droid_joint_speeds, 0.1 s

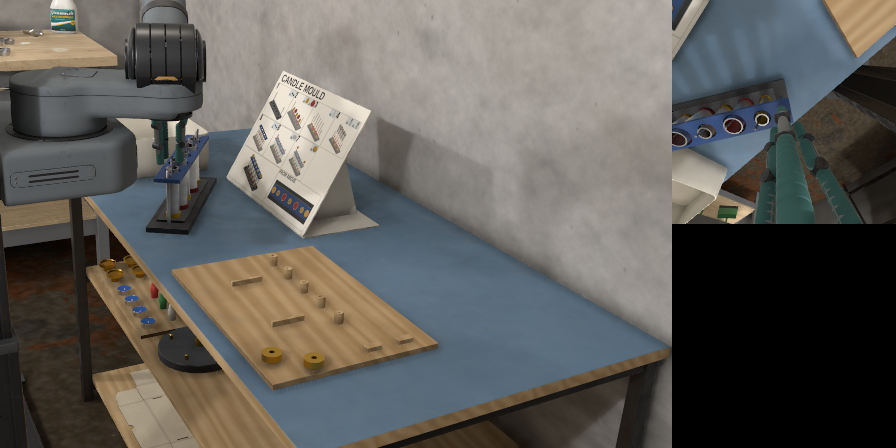R joints 26 -97 52 81 -15 55 59, 347 350 166, 0 0 -100, -4 -100 0, 30. Torso joints 868. Base. Camera -216 -1268 693, 48 80 -37, 87 -50 5

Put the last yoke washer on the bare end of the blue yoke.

[0.03, -0.03, 0.03, -0.01, 0.01, -0.03, 0.18, 0.76, 0.000, 0.000, 0.000, 0.00]
